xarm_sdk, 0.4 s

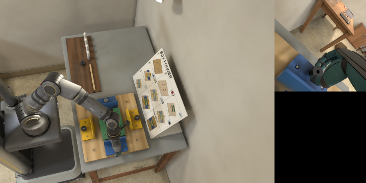R 461 -238 54, 1 12 -99, -6 -99 -12, 21, tips 13 23 104, 20 56 105, 5 57 105. Base. Camera 354 -593 1375, 20 44 -88, 97 -24 9
arm.set_servo_cartesian([460.8, -238.5, 54.0, -172.9, 0.0, -3.4])
arm.set_gripper_position(226)
arm.move_thumb(13.5, 22.6, 104.1)
arm.move_index(20.0, 56.1, 104.6)
arm.move_middle(5.2, 57.0, 104.5)
base.move(0.0, 0.0, 0.0)

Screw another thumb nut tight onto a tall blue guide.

arm.set_servo_cartesian([461.4, -237.7, 53.9, -179.3, 0.2, -60.0])
arm.set_gripper_position(57)
arm.move_thumb(15.4, 46.6, 94.0)
arm.move_index(18.4, 44.6, 101.3)
arm.move_middle(4.3, 44.2, 99.8)
base.move(0.0, 0.2, 0.0)
